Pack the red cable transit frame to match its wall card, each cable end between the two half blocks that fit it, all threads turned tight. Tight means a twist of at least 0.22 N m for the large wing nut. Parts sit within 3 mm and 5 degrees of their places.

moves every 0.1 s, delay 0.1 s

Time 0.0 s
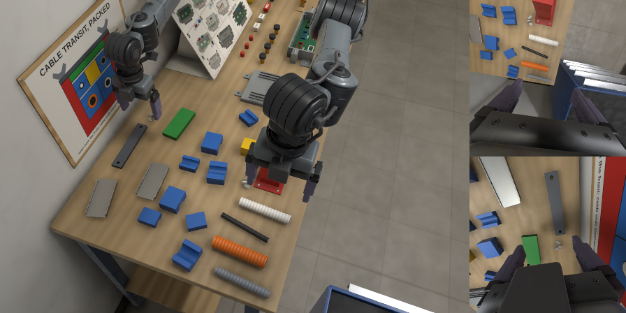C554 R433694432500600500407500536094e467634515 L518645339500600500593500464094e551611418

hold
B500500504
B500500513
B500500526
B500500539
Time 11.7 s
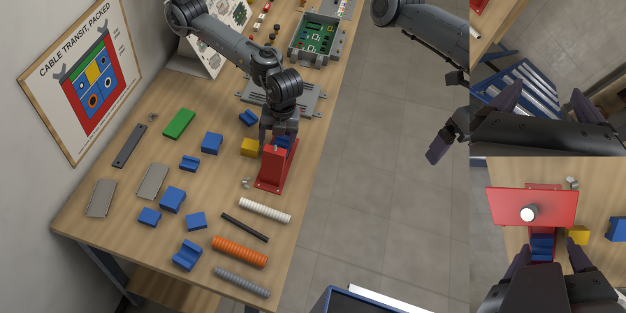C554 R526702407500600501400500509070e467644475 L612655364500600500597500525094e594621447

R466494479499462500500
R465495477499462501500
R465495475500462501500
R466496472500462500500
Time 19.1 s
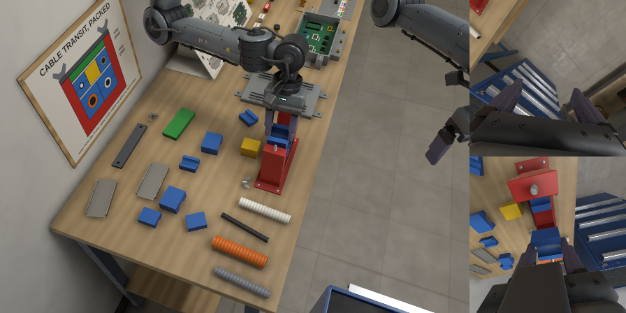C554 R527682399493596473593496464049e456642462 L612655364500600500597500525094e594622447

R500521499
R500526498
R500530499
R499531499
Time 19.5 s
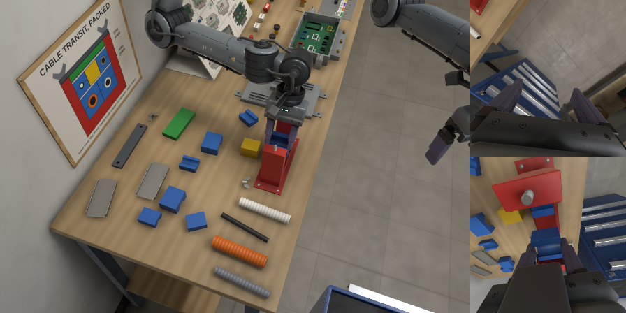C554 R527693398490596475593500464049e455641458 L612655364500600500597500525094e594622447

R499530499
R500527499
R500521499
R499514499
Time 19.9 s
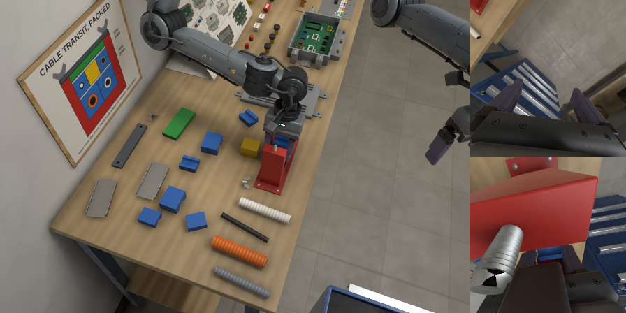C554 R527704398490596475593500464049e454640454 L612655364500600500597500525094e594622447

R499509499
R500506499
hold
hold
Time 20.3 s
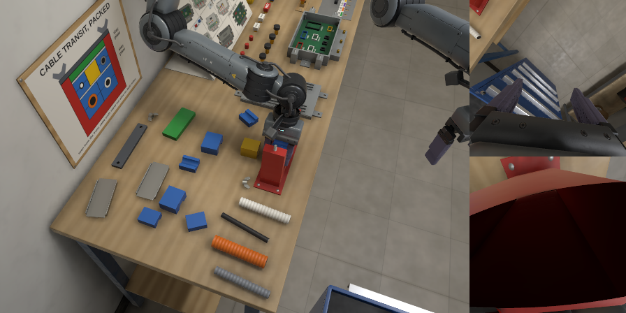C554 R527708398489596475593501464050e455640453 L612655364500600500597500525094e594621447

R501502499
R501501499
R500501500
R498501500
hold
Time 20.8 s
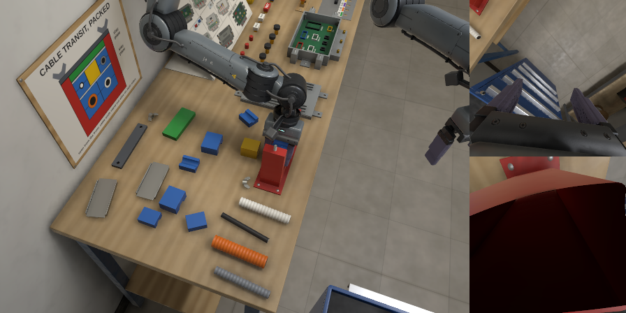C554 R527709398490596474593500464049e454640453 L612655364500600500597500525094e594622447

hold
R500499499
R502500499
R501501499
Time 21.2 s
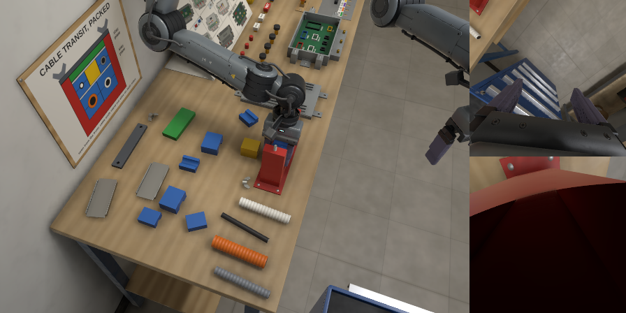C554 R527709398490596474593500464049e454640453 L612655364500600500597500525094e594621447

R500502499
hold
hold
R500502500499500500510
R500502500499500500508
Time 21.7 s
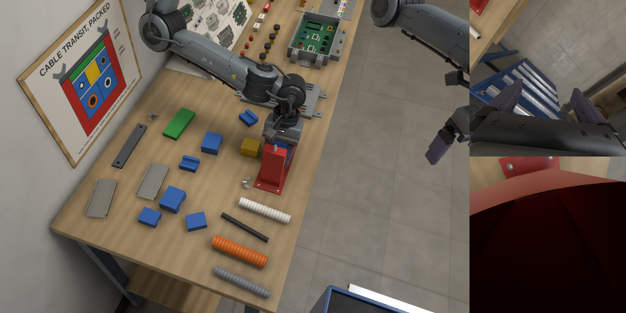C554 R527709398490596474593500463049e454640453 L612655364500600500597500525094e594621447

hold
R500502499500499500500
hold
hold
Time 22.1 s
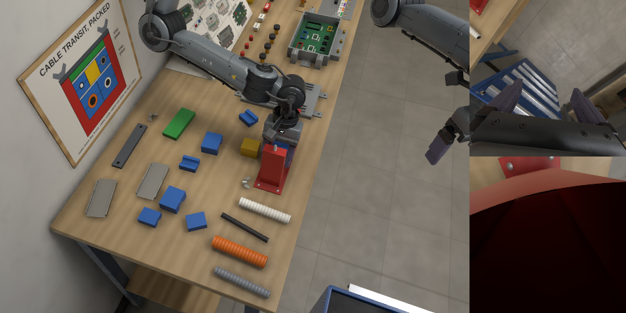C554 R527709398490596474593500464057e454640453 L612655364500600500597500525094e594622447

R500493500
R500481501500501500500
R504474500502508499500
R511475500505520498500
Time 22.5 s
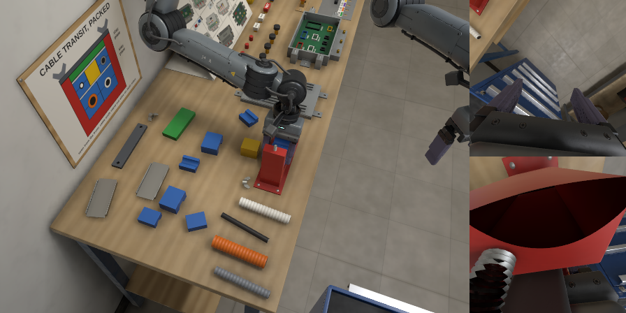C554 R528702398490596476592500460057e456641455 L612655364500600500597500525094e594621447

R517482498506529496500
R520491494506533496500
R519498489505534496500
R519502484502535497500
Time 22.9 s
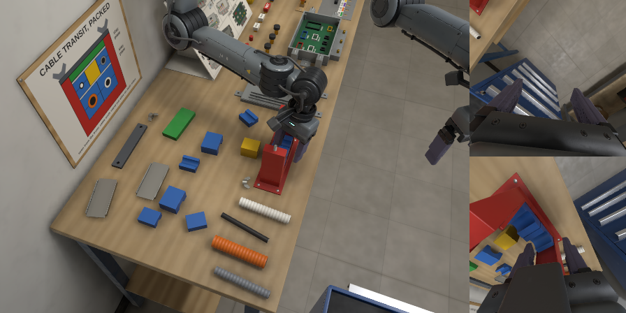C554 R535698396487599489568500426057e468643458 L612655364500600500597500525094e594622447

R514505477501535498500
R509507468501534498500
R502508460500534497500
R494508453500533494500
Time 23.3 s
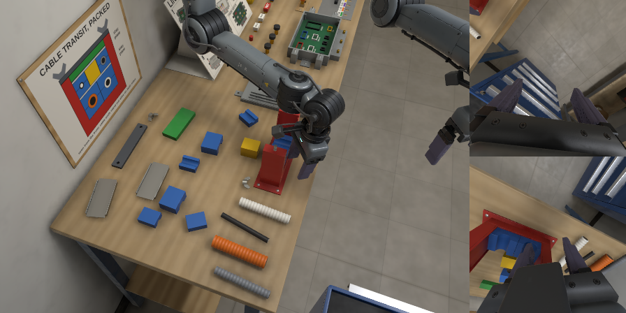C554 R540700384488599498521500402057e481640451 L612655364500600500597500525094e594622447

R487509452500532492500
R483512455499531493500
R484512463498526495500
R487510472498519497500
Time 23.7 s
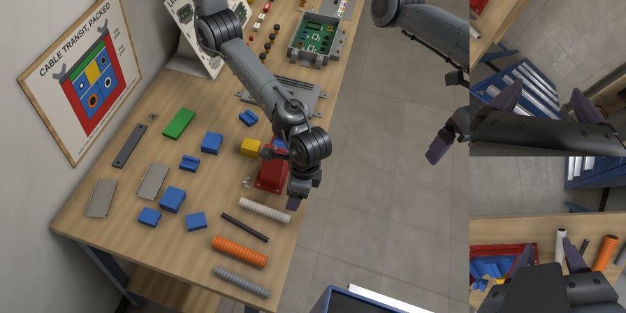C554 R533705363498600501469501405057e491634440 L612655364500600500597500525094e594622447

R492506483498512498500
R497502493499505499500
R499501499
hold
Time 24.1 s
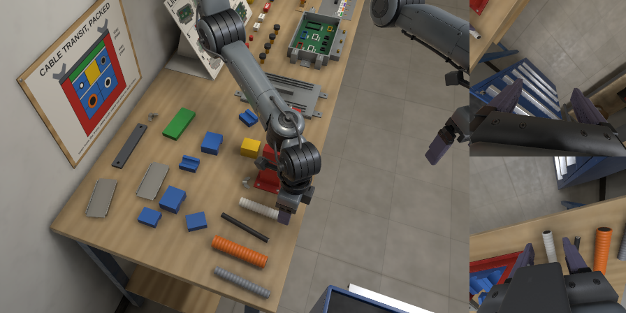C554 R531707359500600500458500409057e492633437 L612655364500600500597500525094e594622447

hold
R500509500
R500519500
R500523500
R500523500
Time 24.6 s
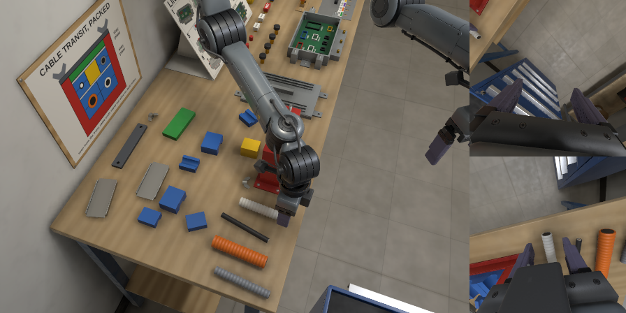C554 R531711359500600500459500409057e492632436 L612655364500600500597500525094e594622447

R500521500
R500517500
R500509500
hold
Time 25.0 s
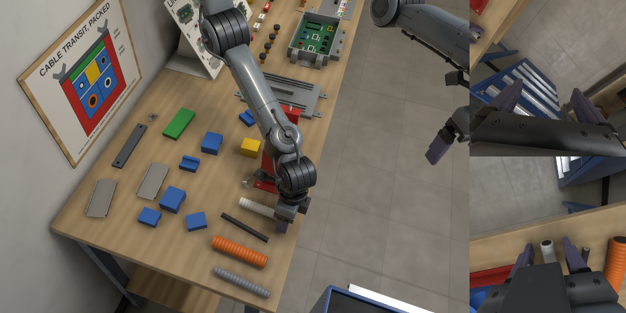C554 R531721359500600500459500409057e494629433 L612655364500600500597500525094e594622447

hold
R500500500500500500462
hold
hold
hold
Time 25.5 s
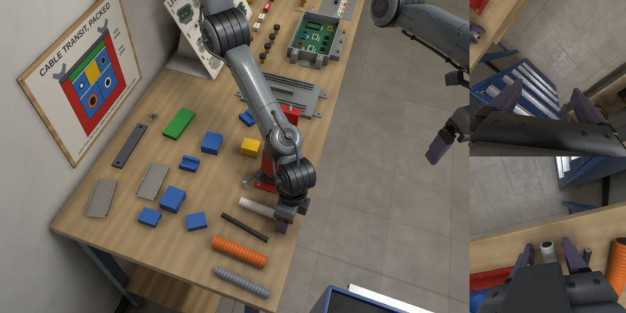C554 R531721359500600500459500409047e494629433 L612655364500600500597500525094e594622447

hold
hold
hold
hold
R500498499
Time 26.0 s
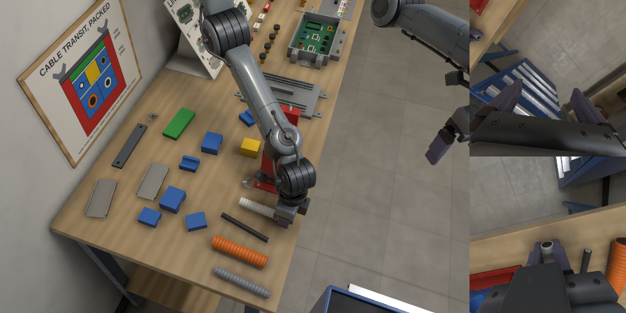C554 R531721359500600500459500409024e494629433 L612655364500600500597500525094e594621447

R499486500500501500500
R498472502500501501500
R497459506501501502500
R497450509
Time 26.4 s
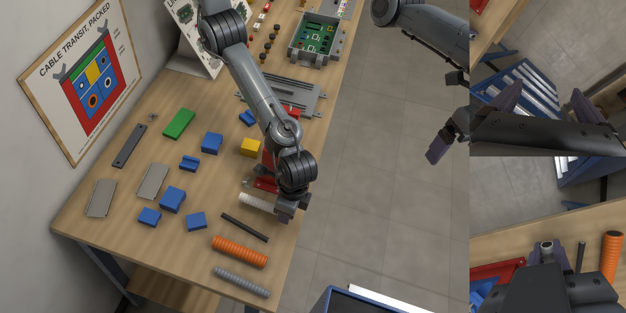C554 R530712359499600500458500409024e492631436 L612655364500600500597500525094e594621447

R497446514500499500500
R497446520500496499500
R501448527500494498500
R505452532500494497500e486509519
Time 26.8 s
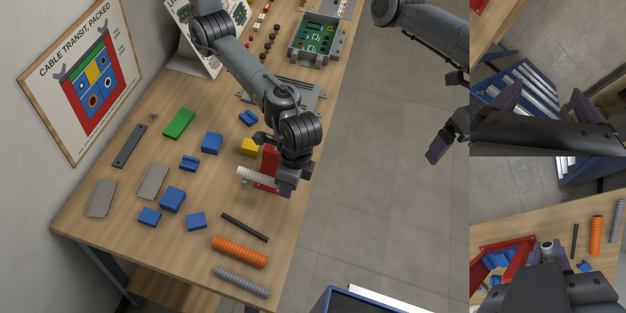C554 R529689366500600499461499408024e486637444 L612655364500600500597500525094e594621447

R511462540499496496500
R518475546499499496500
R523494549499502496500
R525512548499504495500
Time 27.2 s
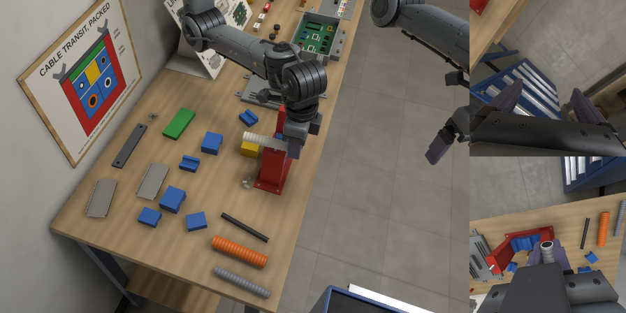C554 R536674384506600497464499407024e480641454 L612655364500600500597500525094e594621447

R523529544499504496500
R519539538500503498500
R513545530502500502500
R508545522503497506500
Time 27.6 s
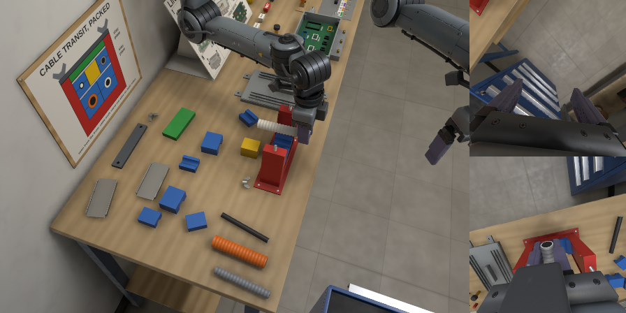C554 R545688402509599496460500409024e477643466 L612655364500600500597500525094e594621447

R503537513502496507500
R500527507502497506500
R499515503
hold
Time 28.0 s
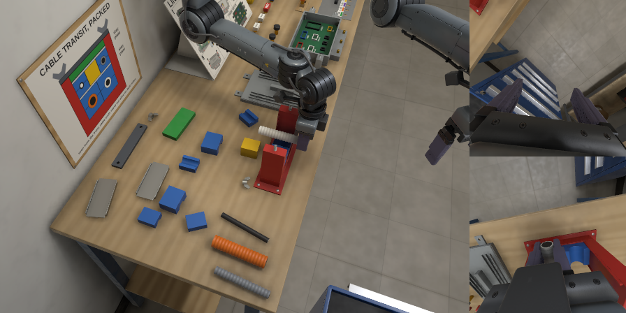C554 R546703407500600500464500407024e478643466 L612655364500600500597500525094e594622447

hold
hold
R500505500
R500511500500500499500
R500513500
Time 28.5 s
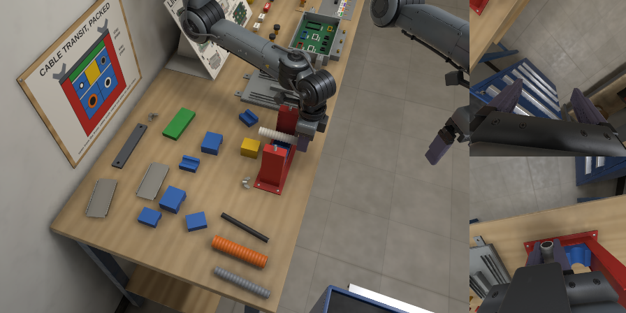C554 R546704407500600500464500407024e479643467 L612655364500600500597500525094e594622447

R500512500
R500508500
R501504500
R500502500
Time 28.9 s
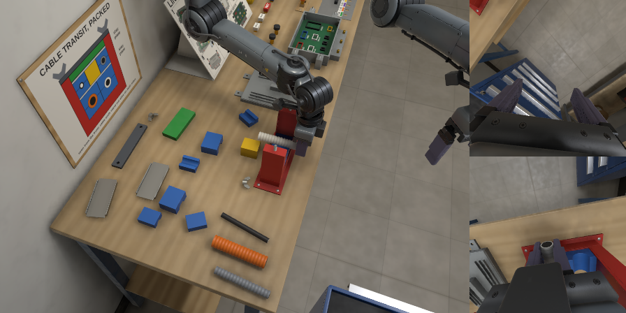C554 R546709407501600500464500407024e480643468 L612655364500600500597500525094e594622447

hold
R500501500
hold
R500501500499500499528
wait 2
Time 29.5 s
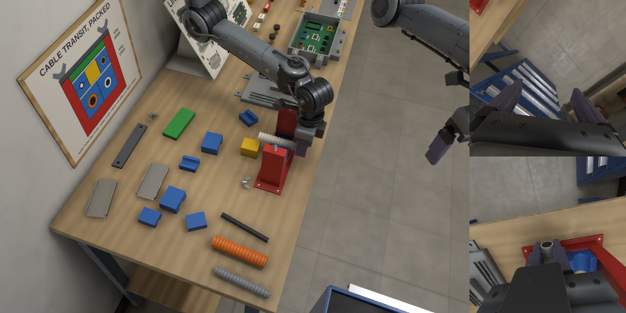C554 R546709407501600499464500407024e480643467 L612655364500600500597500525094e594622447

R500501500500500500500
hold
hold
R500497500
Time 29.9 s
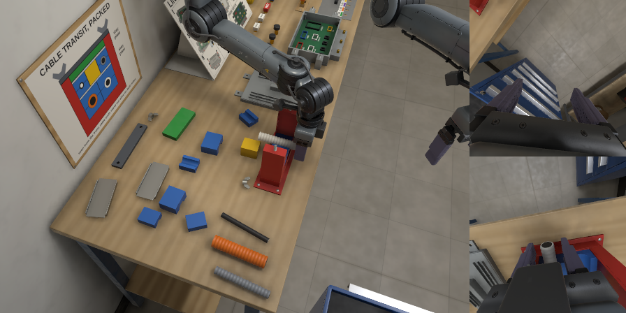C554 R546710407501600499464500407052e480643467 L612655364500600500597500525094e594622447

R500486500
R498475496
R493474478501502502500
R488479459501503503500
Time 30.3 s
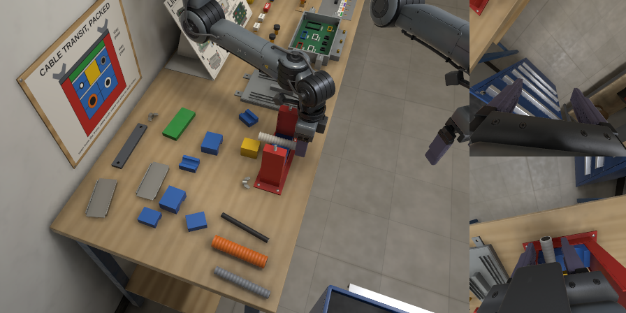C554 R546702406501600499464500407052e479643467 L612655364500600500597500525094e594622447

R484486447501503502500
R480494446501503501500
R477499447
R474501447499501500500
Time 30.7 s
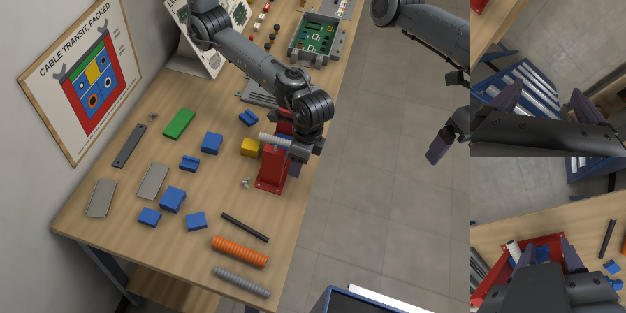C554 R537698383498600501459500409052e483641455 L612655364500600500597500525094e594622447

R470503450
R465505454
R459505460500499501500
R454506465500498501500
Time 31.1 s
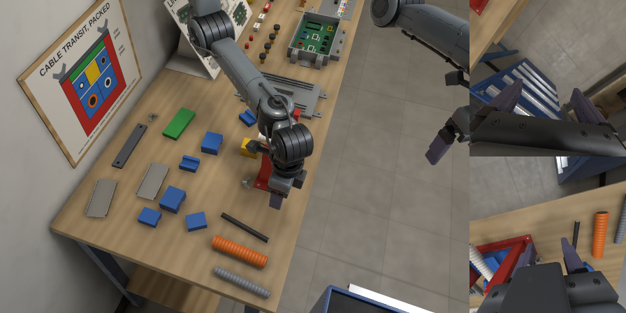C554 R521699360498600501460500409052e484636441 L612655364500600500597500525094e594622447

R450507470
R448508473
R450509475499500499500
R455510477499501499500
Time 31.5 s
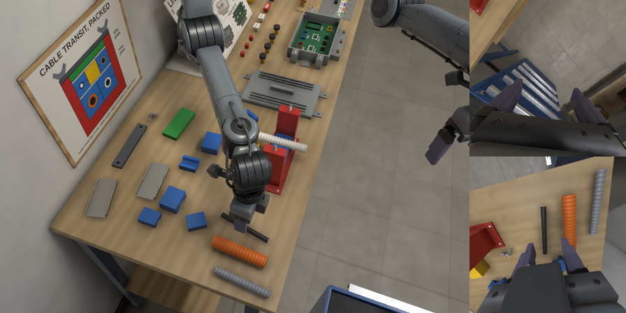C554 R498703348498600501461500408052e479634435 L612655364500600500597500525094e594622447

R466509481499502499500
R477508486499502499500
R488505493
R496501498
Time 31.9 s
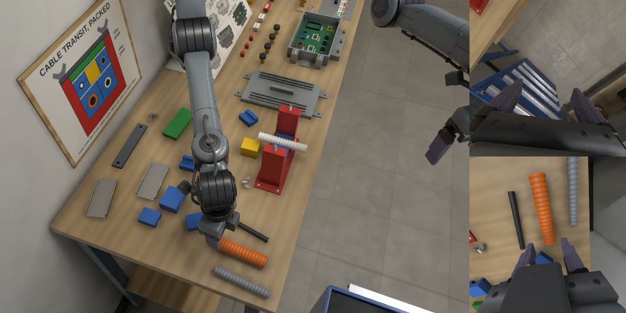C554 R487706342500600500458500409052e476632430 L612655364500600500597500525094e594622447

hold
hold
R500509500
R500519500
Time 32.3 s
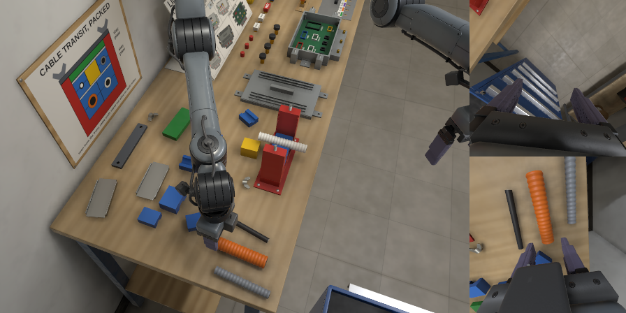C554 R487707342500600500458500409052e475631430 L612655364500600500597500525094e594622447

R501524501e505495493
R501524501
R501521500
R499516499
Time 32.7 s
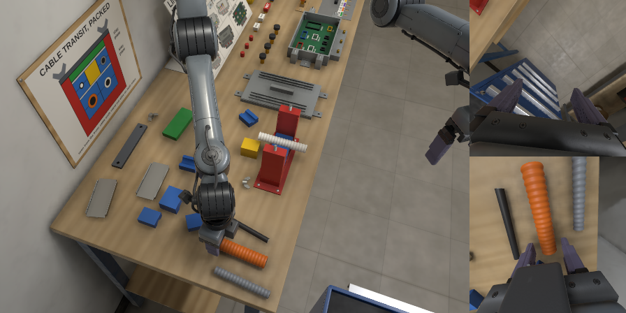C554 R487718342500600500459500409052e477628425 L613655364500600500597500525094e594621447

R499508500
R500502500500500499500
hold
R500500500
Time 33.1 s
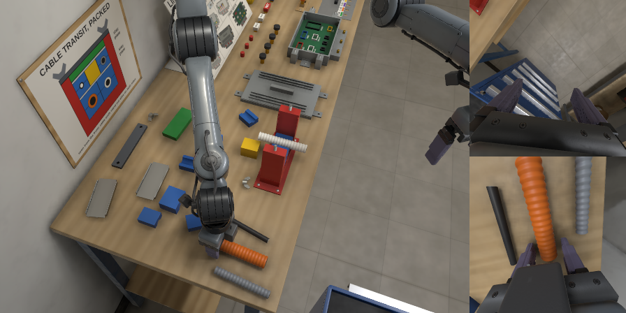C554 R487720342500600500459500409052e477627424 L612655364500600500597500525094e594621447

R500500500500500500475
hold
hold
hold
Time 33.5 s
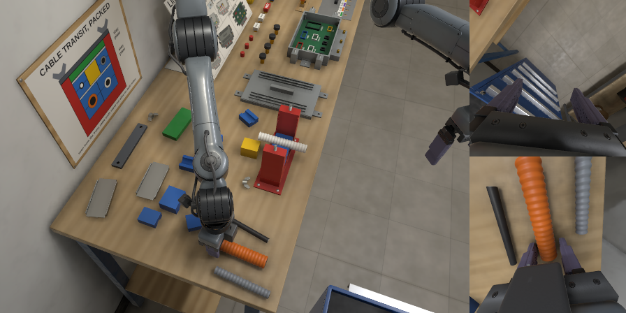C554 R487720342500600500459500409031e477627424 L612655364500600500597500525094e594621447

hold
hold
R500498500
R501487501
R502474503
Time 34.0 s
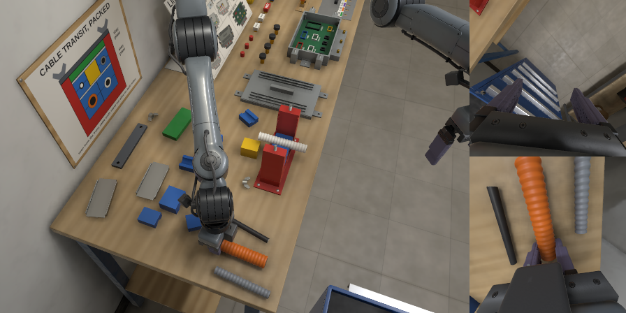C554 R487718342500600500459500409031e477628425 L612655364500600500597500525094e594621447

R504465509
R506460516
R511461527500499500500
R516464537
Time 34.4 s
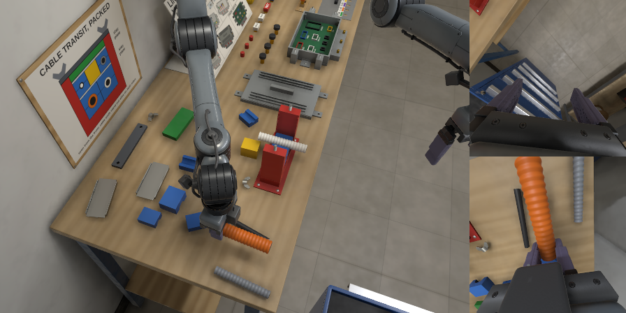C554 R490701349500600499459499409031e476636438 L612655363500600500597500525094e594621447

R518469544501499500500
R519470545501498500500
R519471546
R520472547501499500500
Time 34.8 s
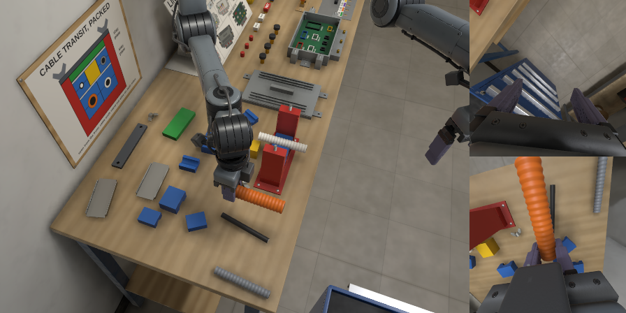C554 R498689366500600499461499408031e475641451 L612655364500600500597500525094e594621447

R520474548501499500500
R520476548501498500500e486504527
R520480549
R520487549501498500500
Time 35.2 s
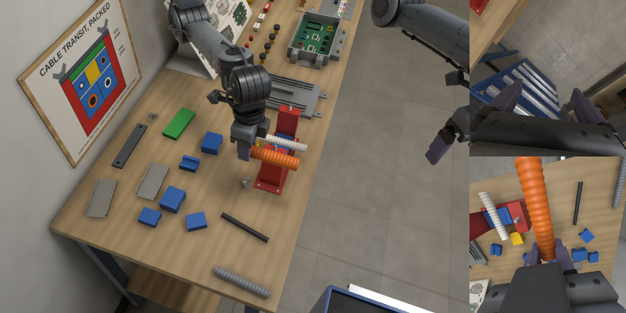C554 R507677386500600499463499407031e470644465 L612655364500600500597500525094e594621447

R517505542
R513523532
R508533518
R503536508
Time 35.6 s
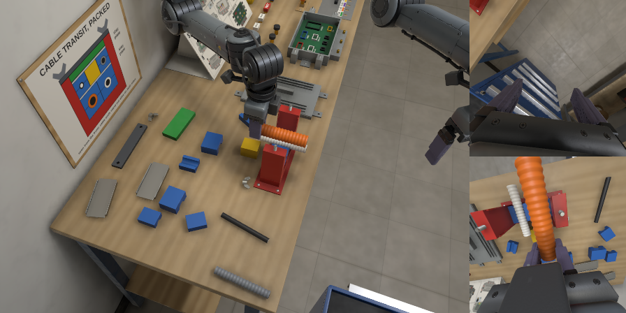C554 R514684403500600500464500407031e464644477 L612655364500600500597500525094e594621447

R501535502
R500533500
R500530500
R500524500
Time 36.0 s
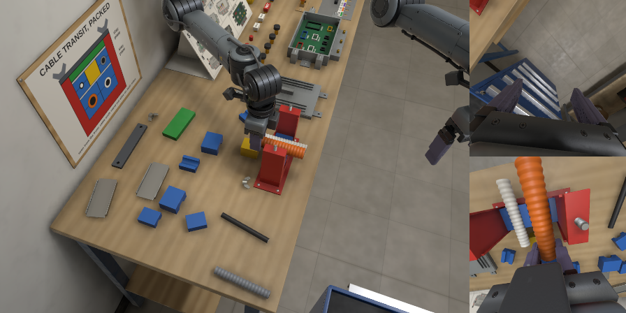C554 R514697404500600500464500407031e465644479 L612655364500600500597500525094e594621447

R500513500
R500504500
hold
hold
R500506499
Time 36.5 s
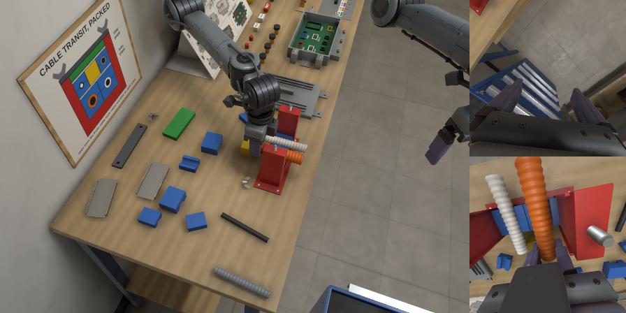C554 R514702404500600500464500407031e465644480 L612655364500600500597500525094e594621447

R500513499
R500515499
R500514500
R500510500
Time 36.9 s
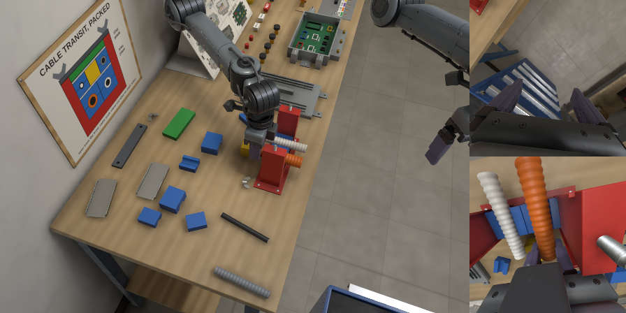C554 R514707403500600500464500407031e466644480 L612655364500600500597500525094e594621447

R500505500
hold
hold
R500501500500500500539
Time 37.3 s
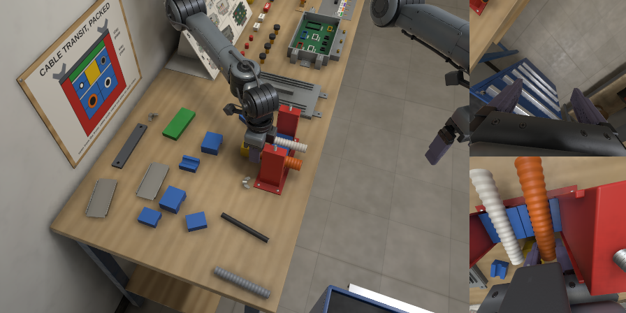C554 R514709403500600500464500407031e467644480 L612655364500600500597500525094e594621447

hold
hold
hold
hold
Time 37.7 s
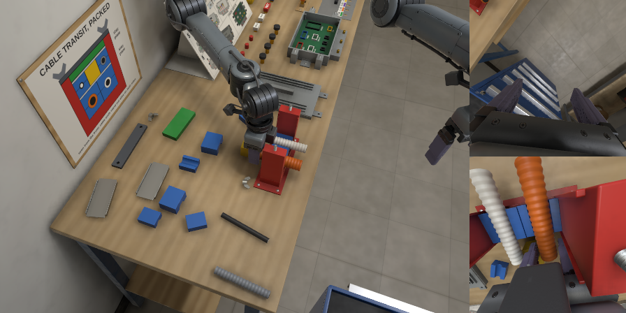C554 R514710403501600500464500407054e467644480 L612655364500600500597500525094e594621447

R499500500
hold
hold
R500493500
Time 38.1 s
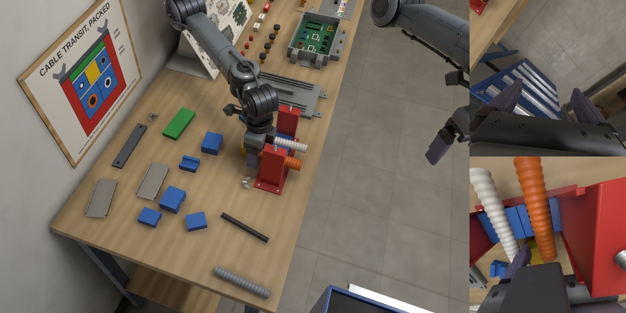C554 R514710403500600500464500407070e467644480 L612655364500600500597500525094e594621447

R500481500
R495472497500504500500
R486468492500511500500
R474476486500521500500
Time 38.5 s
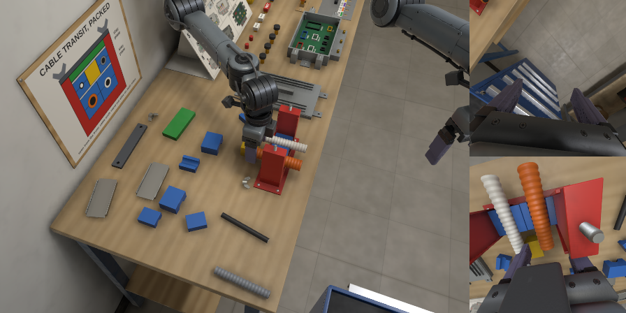C554 R511699402500600500457500410070e465644480 L612655364500600500597500525094e594621447

R464491480500529500500
R458502477500534500500
R456506476500536500500
R456506476500536501500
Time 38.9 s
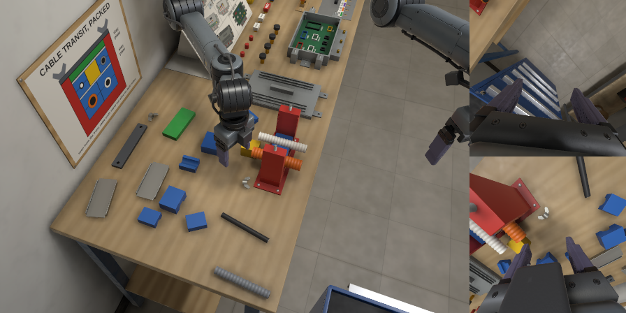C554 R496697394501600500423500436070e465644479 L612655364500600500597500525094e594621447

R456506476500535501500
R456506475500535500500
R456507476500535500500
R457506477500535501500
